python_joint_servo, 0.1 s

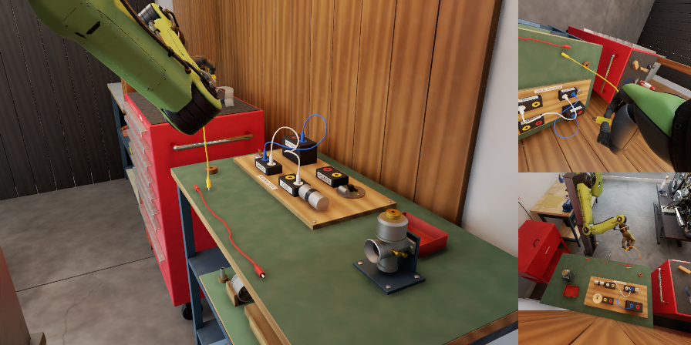R joints 16 38 112 -88 -56, 518 -481 365, 12 -93 -35, 82 29 -50, 0, tips 17 36 105, 18 58 107, 6 45 63, -10 43 55. Torso joints 921. Base. Camera -553 -325 518, 90 -22 -38, -25 -97 -3
arm.servo_j([0.271, 0.671, 1.951, -1.528, -0.982])
arm.gripper.move(0.000)
arm.move_thumb(0.017, 0.036, 0.105)
arm.move_index(0.018, 0.058, 0.107)
arm.move_middle(0.006, 0.045, 0.063)
arm.move_ring(-0.010, 0.043, 0.055)
torso.move(0.921)
base.move(0.000, 0.000, 0.000)

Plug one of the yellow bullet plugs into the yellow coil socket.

arm.servo_j([0.270, 0.672, 1.955, -1.530, -0.980])
arm.move_thumb(0.018, 0.040, 0.104)
arm.move_index(0.019, 0.054, 0.105)
base.move(0.000, 0.000, -0.001)
